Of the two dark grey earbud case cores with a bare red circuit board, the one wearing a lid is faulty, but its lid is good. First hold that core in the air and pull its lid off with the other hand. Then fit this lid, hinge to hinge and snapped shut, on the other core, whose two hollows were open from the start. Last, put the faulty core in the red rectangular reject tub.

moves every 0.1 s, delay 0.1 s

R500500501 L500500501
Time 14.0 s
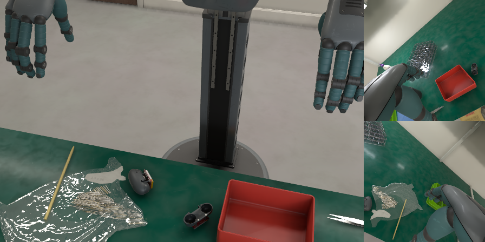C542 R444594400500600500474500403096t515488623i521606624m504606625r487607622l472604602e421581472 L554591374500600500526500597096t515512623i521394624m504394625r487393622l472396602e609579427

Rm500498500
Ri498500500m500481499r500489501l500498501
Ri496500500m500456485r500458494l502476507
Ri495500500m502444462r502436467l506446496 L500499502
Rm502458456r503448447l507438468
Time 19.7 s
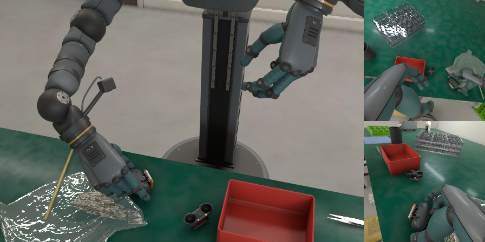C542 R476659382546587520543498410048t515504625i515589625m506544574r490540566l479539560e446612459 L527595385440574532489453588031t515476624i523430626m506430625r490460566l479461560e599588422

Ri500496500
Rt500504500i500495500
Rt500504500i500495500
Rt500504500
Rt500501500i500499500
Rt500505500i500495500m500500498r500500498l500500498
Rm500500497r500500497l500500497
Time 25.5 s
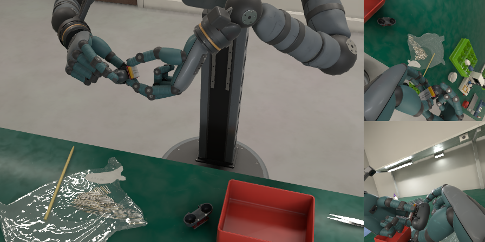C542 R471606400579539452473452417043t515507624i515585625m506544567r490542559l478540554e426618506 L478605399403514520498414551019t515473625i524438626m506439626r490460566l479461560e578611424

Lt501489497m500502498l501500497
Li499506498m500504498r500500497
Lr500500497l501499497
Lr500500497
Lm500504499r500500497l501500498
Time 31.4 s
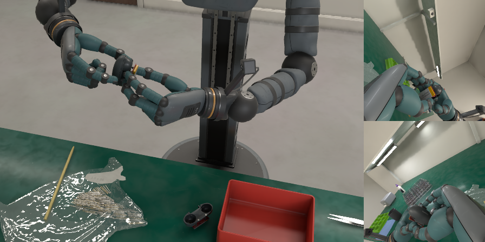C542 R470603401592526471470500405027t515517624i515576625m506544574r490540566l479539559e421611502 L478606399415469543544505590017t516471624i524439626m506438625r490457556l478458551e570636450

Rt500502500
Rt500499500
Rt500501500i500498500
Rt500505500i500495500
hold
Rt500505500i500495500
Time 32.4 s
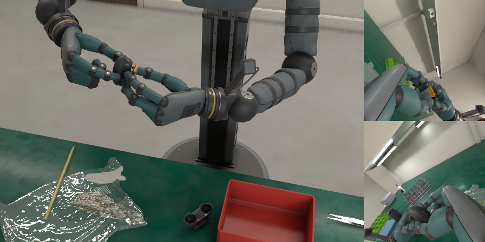C542 R470603401592526471470500405015t515525625i515568626m506544574r490540566l479539559e421611502 L478606399415469543544505590017t516471624i524439626m506439625r490457556l478458551e570636450

Rt500506498i501492498m500500498r500500499l500500499
Rt500508498i501489498m500500497r500500497l500500497
Ri501490498m500500497l501500497
Rm500500497r500500497
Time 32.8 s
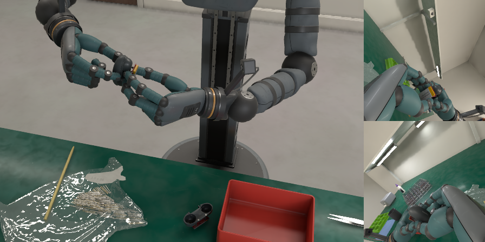C542 R470604401592526471470500405014t515526624i515566626m506544572r490540563l479539557e421611502 L478606399415469543544505590017t516471624i524439626m506439625r490457556l478458551e570636450

Rm500500497r500500497l501501498
Rm500500497l500500498 Lt501490498i499505499
Rm500500497r500500497l500500498
Rm500500497r500500497l500500498
R499499502
R497498502t501509498m500500497r499501498l500501498
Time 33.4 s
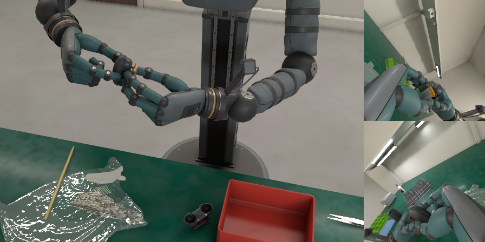C542 R470603401592526471470500405015t515526624i515566626m506544567r491540559l479540554e421610502 L478606399415469543544505590017t516471625i524439626m506439625r490457556l478458551e570636450

R495497502
R492496503500499500500
R488495504m500501498r500501499l500501499
R485495503 L503500500
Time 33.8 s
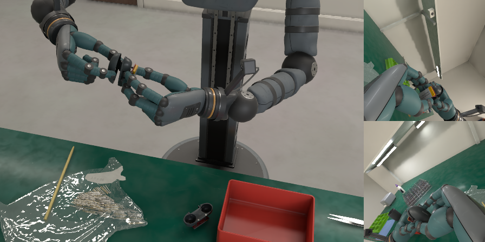C542 R467602402592526471471500404014t515526624i515566626m506544564r490541557l479540552e421610503 L478606399415469543544505590017t516471625i524439626m506439625r490457556l478458551e570636450

R486495500499500502500 L512502497500499499500
R490497495499498504500r500501499l500501499 L521504493501499496500
R502500488498496508500 L526504490501498490500
R513504482497494512500 L526503489502496485500
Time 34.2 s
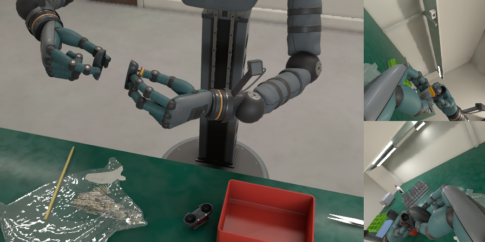C542 R461601401592529473473497404015t515526624i515566626m506545563r490542556l478542551e421610499 L483608396413473542543502590017t516471625i524439626m506439625r490457556l478458551e578635449

R519506480496493514500 L526503489503496483500
R520508481496493515500 L525502488503496482500e544467478
R521509482496493515500 L524502488502496482500e540462479
R522509483496492515500 L524502488502496483500e532463483
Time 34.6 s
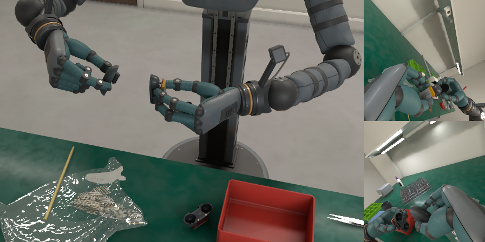C542 R469605392586547481485487402015t515526624i515566626m506545563r490542556l478542551e424610486 L494610390407496535536488593017t516471625i524439626m506439625r490457556l478458551e598621440

R522510483497492516500 L524502488503496483500e525467487
R521511483497493516500 L524501488503495482500e519470490
R521511484496493515500 L524501488503495482500
R522511485496493515500 L523502488503496482500
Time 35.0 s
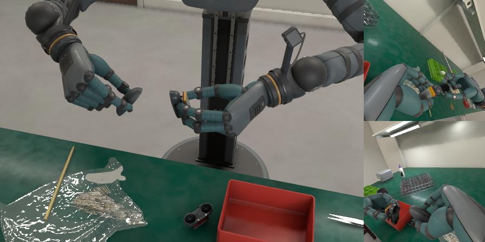C542 R478611384574566488501481402015t515526624i515566626m506545563r490542556l478542551e429608473 L505612384406520529524477594017t516471625i524439626m506439625r490457556l478458551e608607436

R522512485496493515500 L523502487503496482500
R521513485496492515500 L522502487503495483500
R521514485496492515500 L522502487503495483500
R521514486496493515500 L522502487503496482500
